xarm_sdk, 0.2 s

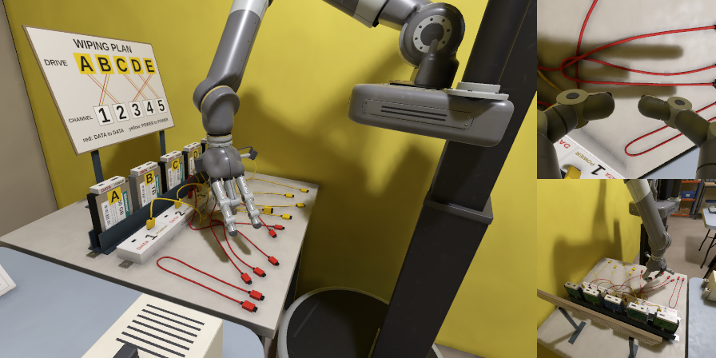R 386 308 96, -7 -4 -100, -92 39 5, 21, tips 0 -23 158, 30 124 157, 0 21 160, -30 125 157. Base. Camera -54 755 454, 52 -76 -39, -80 -59 8
arm.set_servo_cartesian([385.6, 307.8, 95.6, 177.4, -3.6, -112.8])
arm.set_gripper_position(119)
arm.move_thumb(0.0, -23.5, 158.1)
arm.move_index(30.3, 124.2, 157.3)
arm.move_middle(0.0, 21.2, 160.1)
arm.move_ring(-30.3, 124.8, 156.6)
base.move(0.0, 0.0, 0.0)

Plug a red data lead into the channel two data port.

arm.set_servo_cartesian([360.7, 320.8, 90.4, 177.0, -3.0, -95.8])
arm.move_thumb(0.0, -23.4, 158.2)
arm.move_index(30.3, 124.5, 157.0)
arm.move_middle(0.0, 21.8, 159.9)
arm.move_ring(-30.3, 124.8, 157.0)
